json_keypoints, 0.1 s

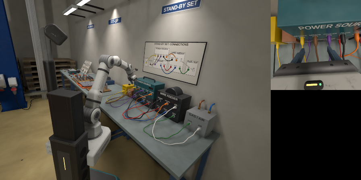R 693 -166 239, 39 -30 -87, -60 -80 1, 79. Base. Camera -637 -457 616, 93 19 -31, 23 -97 7
{"arm": {"points": [646.9, -130.8, 343.7, 722.8, -126.6, 238.4, 663.6, -206.2, 239.3]}, "base": [0.0, 0.0, 0.000]}

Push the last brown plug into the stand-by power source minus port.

{"arm": {"points": [618.5, -107.8, 374.7, 694.3, -103.1, 269.2, 634.4, -183.5, 270.1]}}
